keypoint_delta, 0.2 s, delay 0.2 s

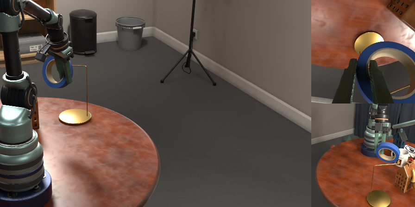R -265 647 1491, 7 93 35, -80 -15 58, 21. Camera 858, 2 44 90, 100 -5 0

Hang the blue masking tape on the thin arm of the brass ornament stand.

R448528506468460584509453561
